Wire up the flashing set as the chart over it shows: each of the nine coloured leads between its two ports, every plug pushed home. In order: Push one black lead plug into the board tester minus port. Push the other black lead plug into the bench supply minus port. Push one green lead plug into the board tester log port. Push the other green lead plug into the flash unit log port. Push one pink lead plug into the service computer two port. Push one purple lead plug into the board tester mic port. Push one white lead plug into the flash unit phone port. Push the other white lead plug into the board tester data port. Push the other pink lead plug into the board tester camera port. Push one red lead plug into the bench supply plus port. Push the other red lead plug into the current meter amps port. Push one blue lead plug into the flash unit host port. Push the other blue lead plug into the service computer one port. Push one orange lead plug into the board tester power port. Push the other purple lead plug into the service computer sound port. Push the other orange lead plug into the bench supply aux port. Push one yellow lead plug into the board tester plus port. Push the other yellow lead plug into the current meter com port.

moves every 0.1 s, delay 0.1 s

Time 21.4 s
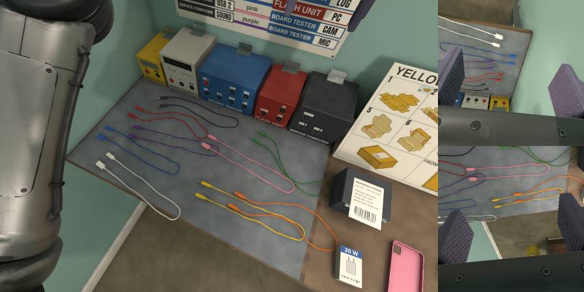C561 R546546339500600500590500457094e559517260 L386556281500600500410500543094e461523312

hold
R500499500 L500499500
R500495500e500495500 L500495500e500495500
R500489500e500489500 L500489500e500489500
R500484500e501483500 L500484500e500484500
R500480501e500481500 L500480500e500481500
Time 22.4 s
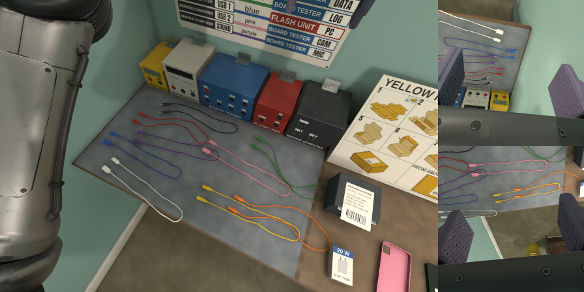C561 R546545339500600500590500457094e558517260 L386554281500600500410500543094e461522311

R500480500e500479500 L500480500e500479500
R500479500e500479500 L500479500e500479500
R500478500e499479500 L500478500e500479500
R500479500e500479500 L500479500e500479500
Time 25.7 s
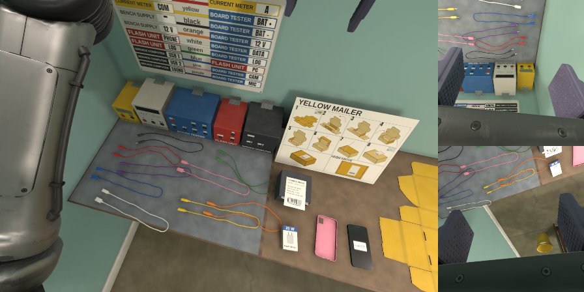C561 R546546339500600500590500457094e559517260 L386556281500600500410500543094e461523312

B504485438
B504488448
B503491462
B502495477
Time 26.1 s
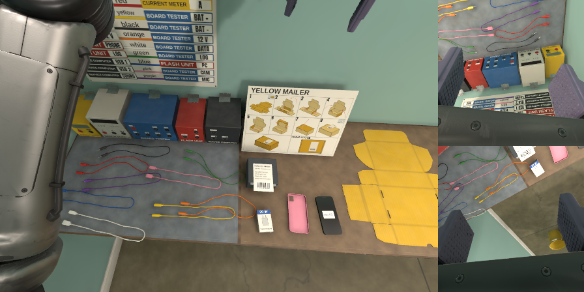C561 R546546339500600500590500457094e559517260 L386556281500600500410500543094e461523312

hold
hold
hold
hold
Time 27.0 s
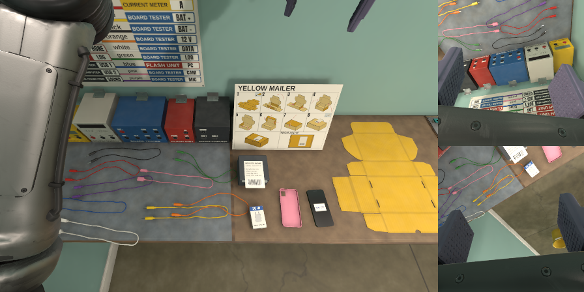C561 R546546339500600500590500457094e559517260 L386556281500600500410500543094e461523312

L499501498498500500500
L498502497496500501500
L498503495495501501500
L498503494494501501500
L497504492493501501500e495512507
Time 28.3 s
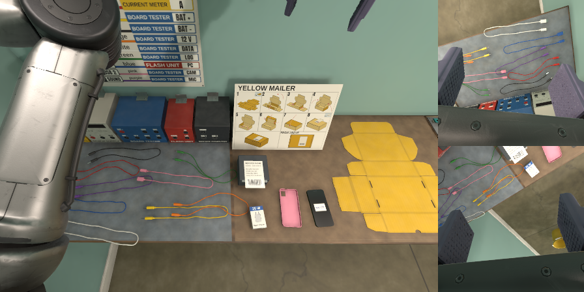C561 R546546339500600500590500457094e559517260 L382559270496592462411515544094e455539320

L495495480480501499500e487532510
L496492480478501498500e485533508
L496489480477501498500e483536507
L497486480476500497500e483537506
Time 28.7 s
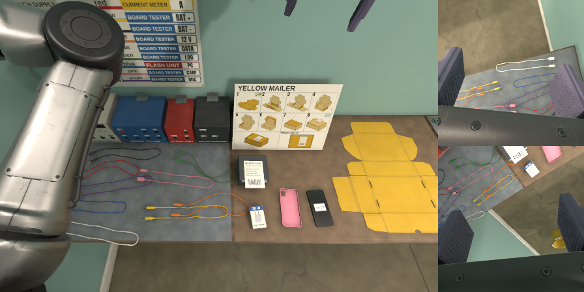C561 R546546339500600500590500457094e559517260 L380556260497574433413531539094e448556325

L498483481475499496500e481538504
L499480483474498495500e480539502
L501476484473497494500e478540500
L503473487473496493500e475540497
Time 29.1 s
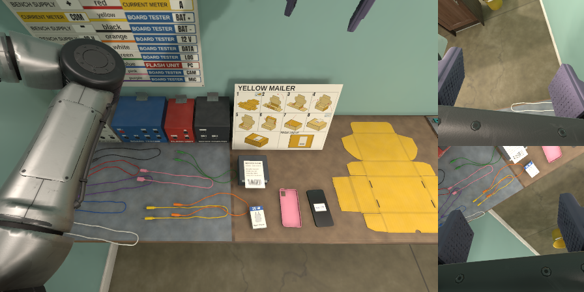C561 R546546339500600500590500457094e559517260 L379549252502545411415547522094e439572326

L504471491473495492500e475542495
L505468495473493491500e472541492
L507466499473491490500e469540489
L509465504473489490500e468539486
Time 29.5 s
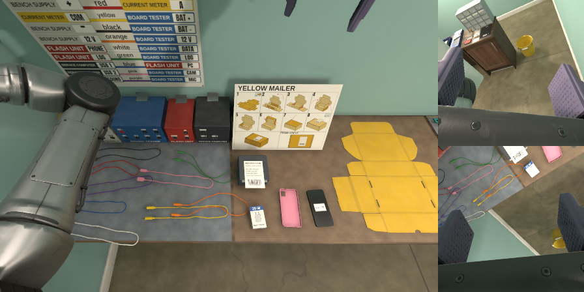C561 R546546339500600500590500457094e559517260 L381538249511512401420560498094e431585324

L511464509473487490500e467539483
L512464514474485490500e466535481
L514465520475482490500e465532478
L515466526476480490500e463530475
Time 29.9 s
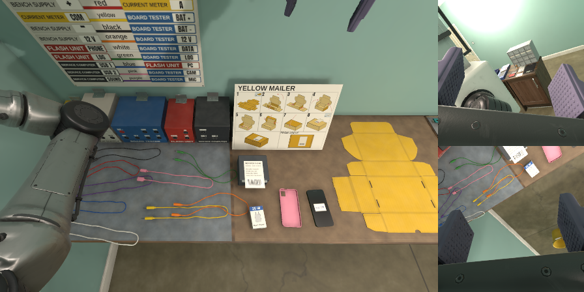C561 R546546339500600500590500457094e559517260 L385522253528471408433563460094e417600317

L516468531477478491500e462526473
L516471535479475492500e461522471
L516475539481473493500e461518469
L517479543483471495500e461515468
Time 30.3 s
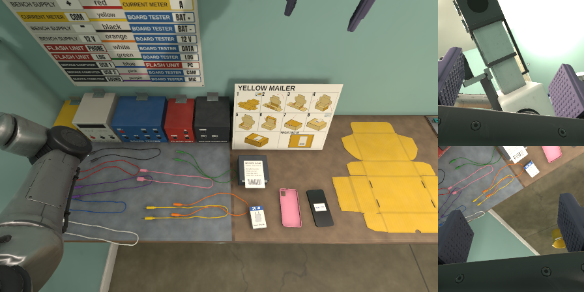C561 R546546339500600500590500457094e559517260 L392509265547440435461551424094e401611306

L518484545484470497500e462511467
L519490545484468499500
L519497543485467501500
L516503539486467502500e473507468
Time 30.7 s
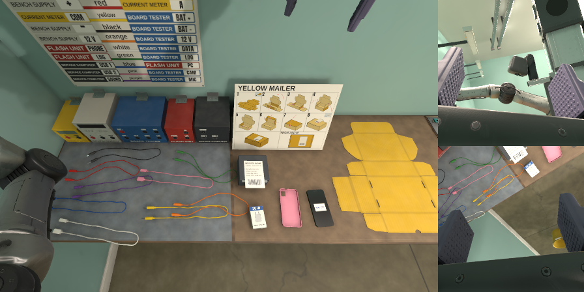C561 R546546339500600500590500457094e559517260 L399502284563426476501532405094e386616293

L513507534488468503500e476505469
L509508528490469503500e478503470
L506508523493470503500e479501470
L504508520497470503500e479500470
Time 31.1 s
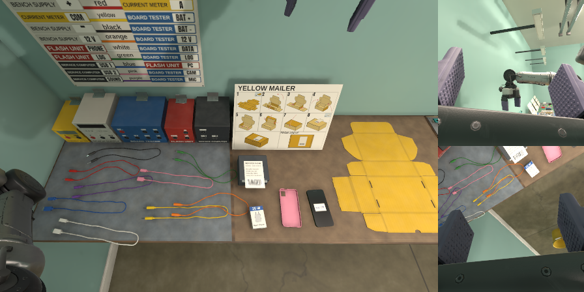C561 R546546339500600500590500457094e559517260 L405504299567428520544516412094e376618280

L504509518502470505500e479499469
L504512516507471508500e481499468
L504516515511472511500e484501466
L504520515514473513500e487502465
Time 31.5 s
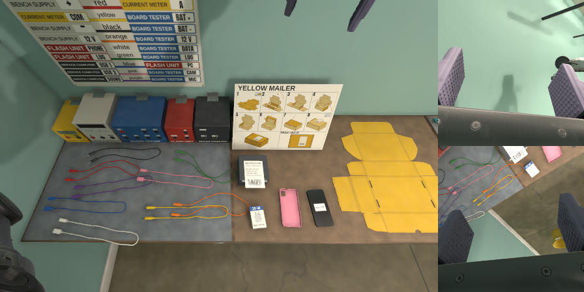C561 R546546339500600500590500457094e559517260 L407508307557432546576523439094e367618267

L504522514514474514500e488501465
L503524513514475514500e488499465
L501524511514475515500e488496466
L500524510513475516500e488493466
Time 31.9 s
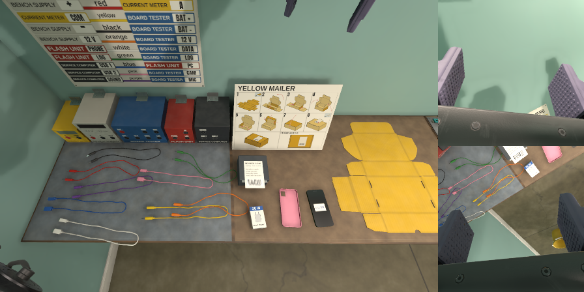C561 R546546339500600500590500457094e559517260 L408518313550432553585550484094e361618249

L500524508512475516500e488490466
L498523506512475515500e489489466
L491522504509478510500e491488466
L480518503504484498500e494491468
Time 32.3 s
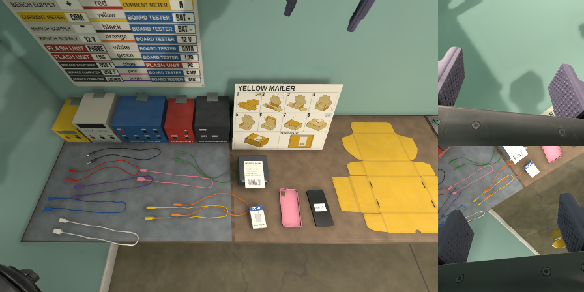C561 R546546339500600500590500457094e559517260 L408527316546433558572566520094e357615238

L469514504499490486500e497495473
L464512505495495480500e500499478
L462514507493496478500e501500482
L462517508491495477500e502500483
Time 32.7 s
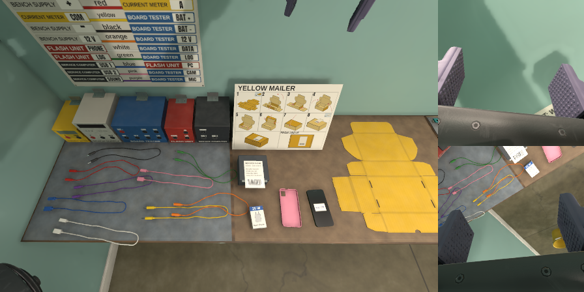C561 R546546339500600500590500457094e559517260 L397534318526428564576556532094e356613227

L462521508490494477500e502500484
L462525508489494478500e502500484
L463529508488493479500e502499485
L465531507486492481500e502498485
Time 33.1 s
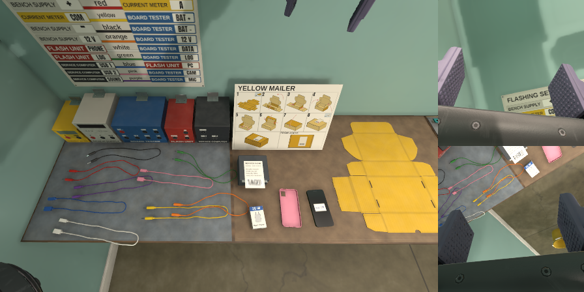C561 R546546339500600500590500457094e559517260 L380542321497434575589533533094e357613220

L468534506485492482500e502498486
L470537504485492482500e501498486
L473538502485492483500e501498487
L476539500484493485500e502498487
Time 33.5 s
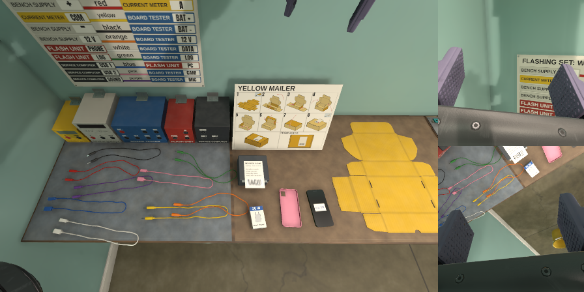C561 R546546339500600500590500457094e559517260 L366557323472455585591515538094e358613214

L479540498484494486500e503498487
L482539497484494487500e502498488
L485538496484495488500e501497490
L488537494485495488500e501497490
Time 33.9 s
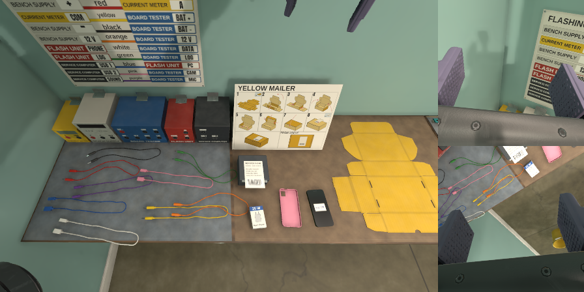C561 R546546339500600500590500457094e559517260 L357573323457482589589506544094e359612208

L490536492485496489500e502497490
L492533492486497490500e502497491
L494531492487497491500e501498492
L496529491487498492500e501498493
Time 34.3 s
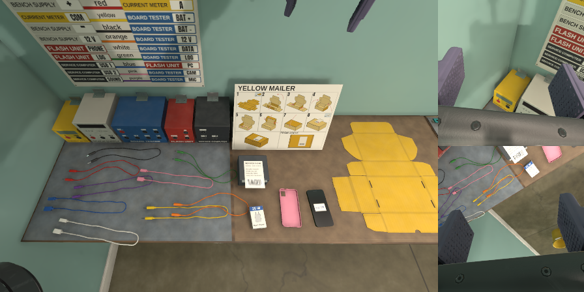C561 R546546339500600500590500457094e559517260 L353589320451509587587502549094e360611204

L497526491488498493500e501498493
L498523491490498493500e501497494
L499520492491499494500e501498495
L500518492491499494500e501499496
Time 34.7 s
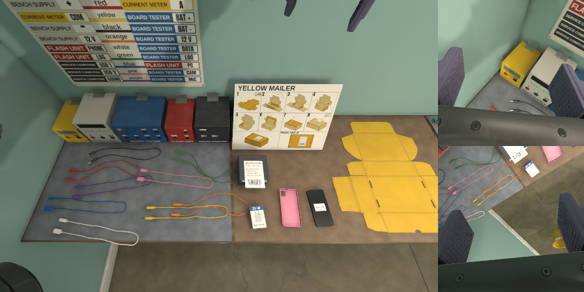C561 R546546339500600500590500457094e559517260 L352600316451529582586500551094e360611201

L500515493492499495500e500498496
L501512494494500496500e501498496
L500510495496500497500e501499497
L500507496497500498500e500499498
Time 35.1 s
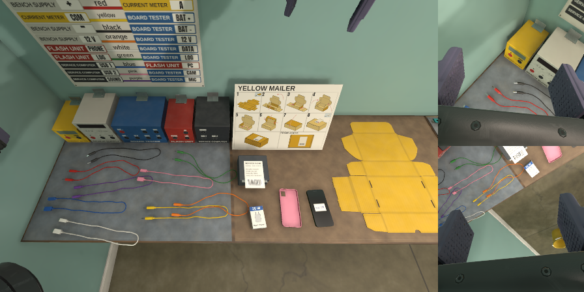C561 R546546339500600500590500457094e559517260 L352607313453541578586500552094e361610199

L500504498497500499500e499499498
L500502499
hold
hold
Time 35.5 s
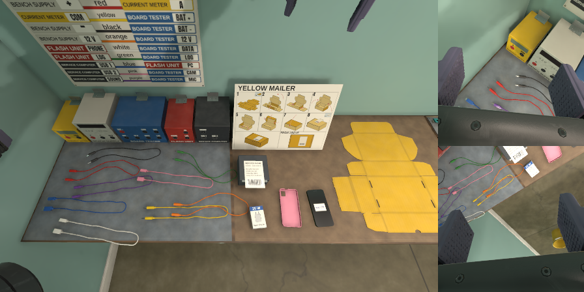C561 R546546339500600500590500457094e559517260 L352609312454545576586500552094e361610199

hold
L501507504500497500460e506516508
L501517509500494499460e512531518
L502531516500489498460e516539528
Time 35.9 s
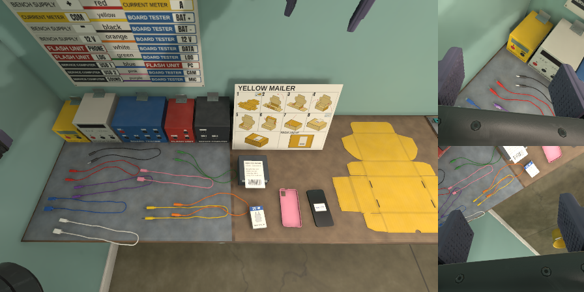C561 R546546339500600500590500457094e559517260 L352610312452545576585500553094e362612200

L501542521499484499500e516538535
L501548525499482499460e518536539
L502550526499481498463
L503550525499481498500
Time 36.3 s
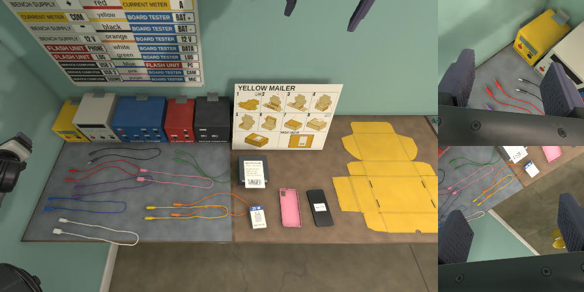C561 R546546339500600500590500457094e559517260 L352626321439546564572499569068e369628213

L503550525499482499500
L503550525499482499500e529527541
L503550524499481498500
L504550524499481498500
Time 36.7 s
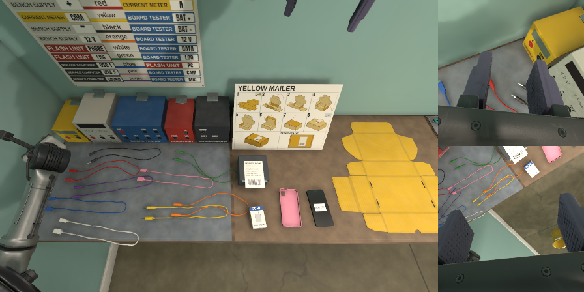C561 R546546339500600500590500457094e559517260 L353647331425548545551499586040e379640231

L504551524499482498500
L503551524499482498500
L504551524499481498500
L504550524499481498500
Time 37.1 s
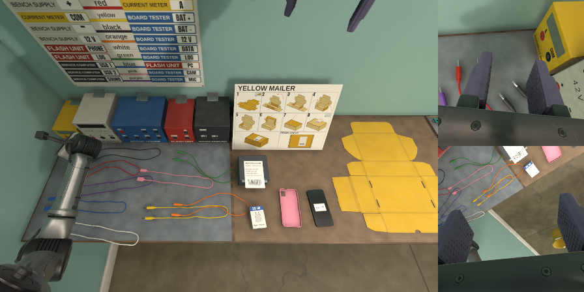C561 R546546339500600500590500457094e559517260 L354669342417551522525499597040e392647250

L504547523500483498500
L503536517500487498500
L502524510500492498500
L501512504500496499500
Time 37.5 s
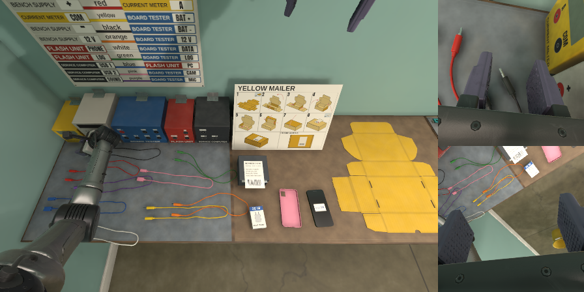C561 R546546339500600500590500457094e559517260 L356687351415552501501500600040e405645271

hold
hold
hold
hold
hold
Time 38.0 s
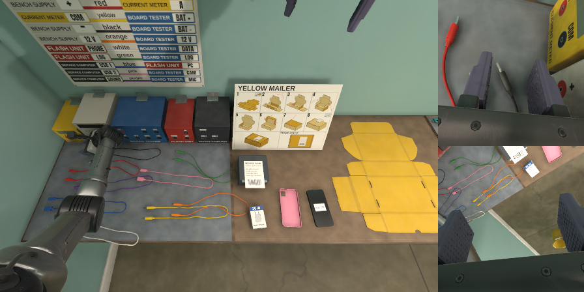C561 R546546339500600500590500457094e559517260 L356690352415553498497500600040e407644275

L499501500
hold
hold
hold
L500506500500500500490
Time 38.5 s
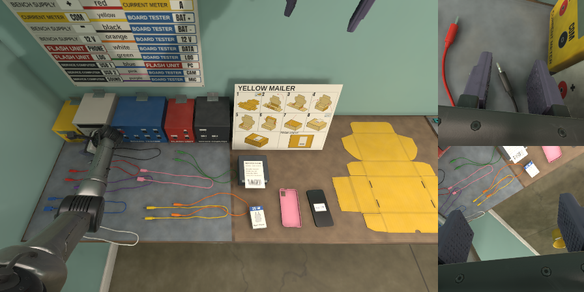C561 R546546339500600500590500457094e559517260 L356691352415553498497500600040e407644275

L499513501
L499517501
L500517501
L500516500
